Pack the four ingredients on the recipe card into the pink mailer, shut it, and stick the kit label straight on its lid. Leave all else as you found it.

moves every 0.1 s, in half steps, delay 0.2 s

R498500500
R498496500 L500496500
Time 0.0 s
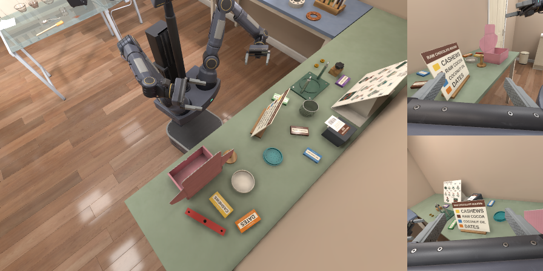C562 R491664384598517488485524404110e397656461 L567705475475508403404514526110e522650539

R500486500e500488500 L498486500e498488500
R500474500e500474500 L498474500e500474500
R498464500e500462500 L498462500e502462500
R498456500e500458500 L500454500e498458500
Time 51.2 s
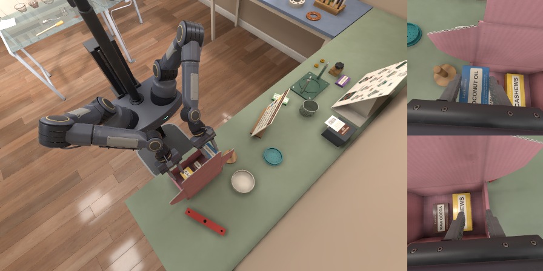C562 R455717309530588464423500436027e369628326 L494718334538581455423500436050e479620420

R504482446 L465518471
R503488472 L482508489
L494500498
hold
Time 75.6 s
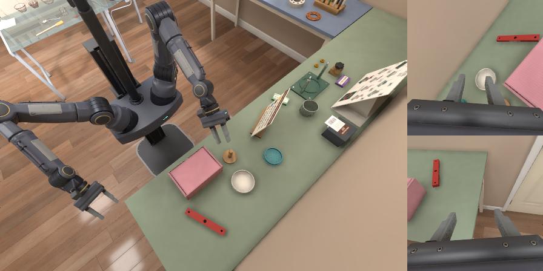C562 R386714274561564454440500420070e302637350 L511681335533562429419558512037e452605433

hold
hold
hold
R502496504
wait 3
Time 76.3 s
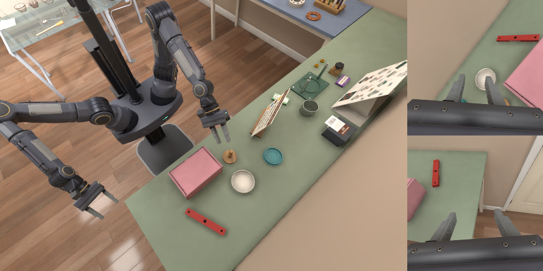C562 R387714275561564454440500420070e302637350 L511681335533561429419558512037e452605433

B501502501
B504508502
B508516505
B512526509
B516535512
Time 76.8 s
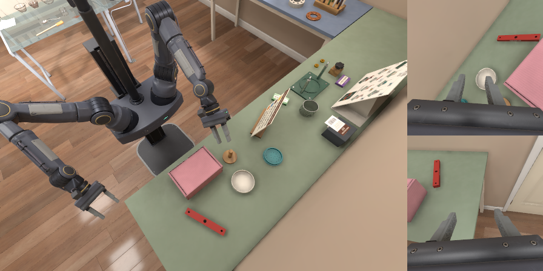C562 R389714275562564454440501420070e307637350 L513680336534561429420558512037e456605435

B520542514
B523549517
B524554519
B526559520
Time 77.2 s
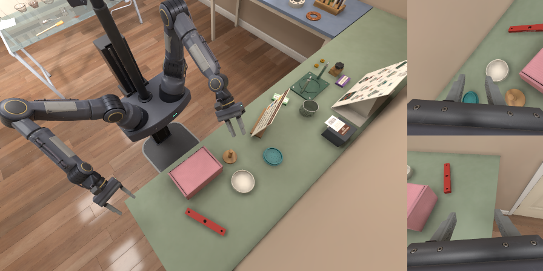C562 R413713281563564457443500418070e329637352 L534681346536561430419558509037e475605443

B527560520
B529563521
B528561521
B527559520
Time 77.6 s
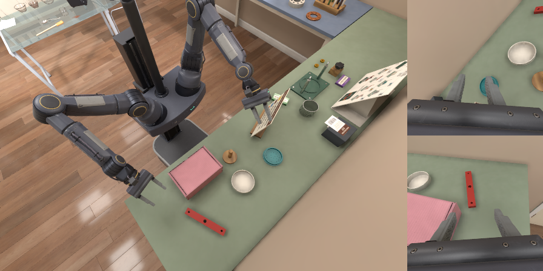C562 R444713289566564460448500415070e353637356 L561680361540561432419558505037e494605453

B526557520
R498498502 B524552518
B522546516
B519540513
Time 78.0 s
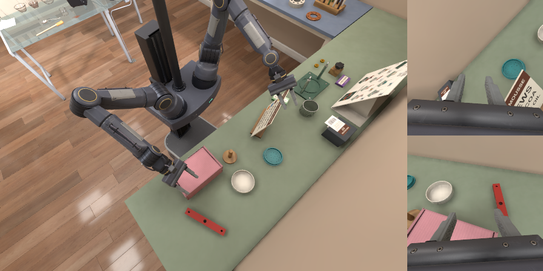C562 R479713301568564464453500412070e384637362 L592681380544561435418558500037e519605468

B514531510
B510522508
B506512505
hold
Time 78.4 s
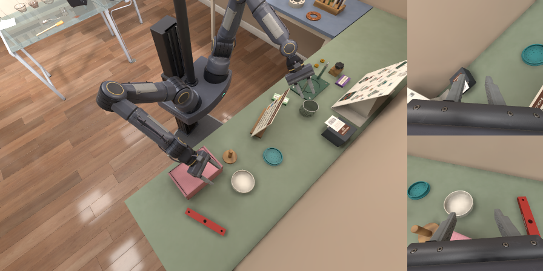C562 R504713310569564467457500410070e405637367 L613681394547562436418558496037e536605479

hold
hold
hold
hold
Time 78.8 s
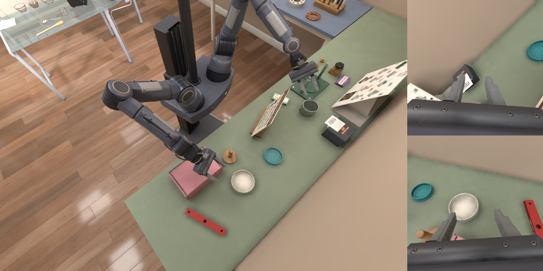C562 R507713312569564467457500410070e409637368 L616681397547561437419558496037e539605481

L516514505502504496500
L532530507506508490500
L548544510507510484500
L556550512509512482500
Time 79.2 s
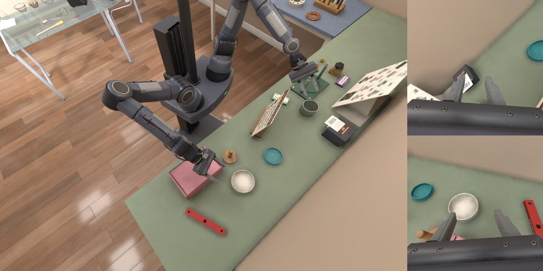C562 R507713312569564468457500410070e409637368 L617682396547561437419559497037e541606480

L561552514509512480500
L563554514509512480500
L565558514509514480500
L570562511509516478500
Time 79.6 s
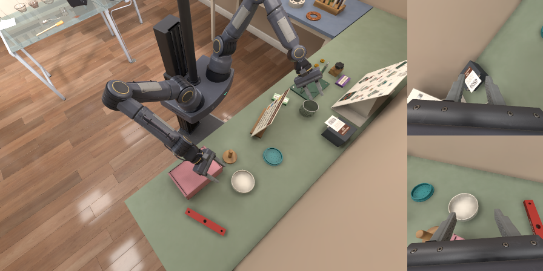C562 R508713312569564468457500410070e409637368 L629693398550559437428569508037e559612484

L573568513509516476500
L571574513511516474500
L564582512513516474500
L552584510511516474500
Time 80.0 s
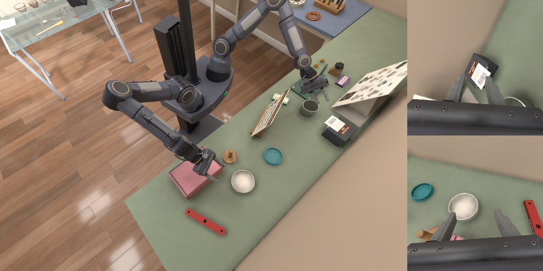C562 R508713312569564468457500410070e409637368 L644706400552556436442579521037e580626491

L540586509511516476500
L526566507509512482500
L514546503506508488500
L504524502
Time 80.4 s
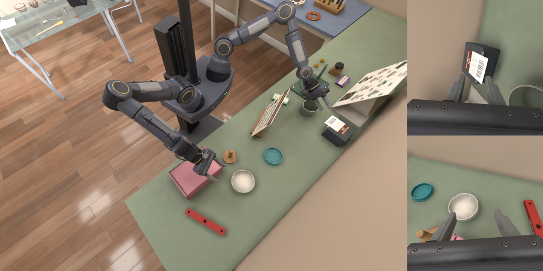C562 R508713312569564468457500410070e409637368 L656725402555551434461586534037e595647496

L500506502500500498500
hold
hold
hold
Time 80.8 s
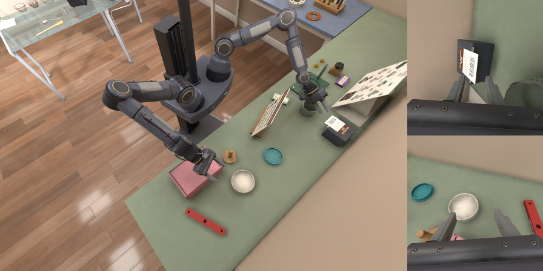C562 R508713312569564468457500410070e409637368 L658731402556550434468587538037e598654497

L500500500
L510508488
L521516473
L527516469
L527510469
